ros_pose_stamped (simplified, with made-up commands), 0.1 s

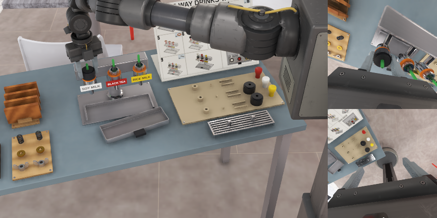R 457 -7 448, 0 0 -100, 0 -100 0, 110. L 397 756 191, 0 0 -100, 47 -89 0, 44. Base. Camera -840 465 1131, 74 2 -67, 0 -100 -3
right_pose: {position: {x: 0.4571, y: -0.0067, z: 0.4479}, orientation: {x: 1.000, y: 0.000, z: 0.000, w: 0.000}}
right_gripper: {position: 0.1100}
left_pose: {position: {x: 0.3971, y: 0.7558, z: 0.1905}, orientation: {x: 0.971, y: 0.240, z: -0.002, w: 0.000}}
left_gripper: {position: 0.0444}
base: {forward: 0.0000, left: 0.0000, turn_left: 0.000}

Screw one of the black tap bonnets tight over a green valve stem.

right_pose: {position: {x: 0.4567, y: -0.0070, z: 0.4475}, orientation: {x: 1.000, y: 0.000, z: 0.000, w: 0.000}}
left_pose: {position: {x: 0.3971, y: 0.7562, z: 0.1913}, orientation: {x: 1.000, y: 0.006, z: 0.002, w: 0.000}}
left_gripper: {position: 0.0348}
base: {forward: 0.0001, left: 0.0000, turn_left: 0.000}
